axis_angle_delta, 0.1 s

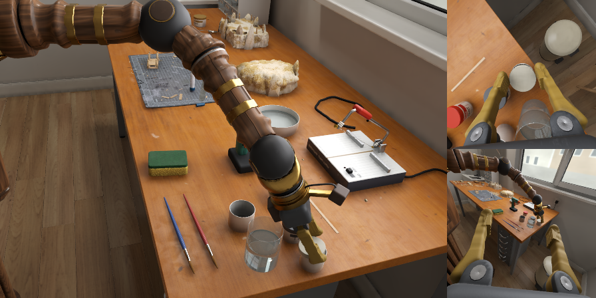R 421 -102 319, 6 100 -7, 99 -7 -8, 100. L 666 363 60, 46 18 -87, 35 -93 0, 49. Camera 714 -181 608, -34 75 -57, 89 45 6

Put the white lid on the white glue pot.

right rotation: -0.40 -0.40 -0.82 0.1
left position: 0.3 0.2 -0.1; rotation: 0.49 -0.87 -0.07 0.1; gripper: 4.3
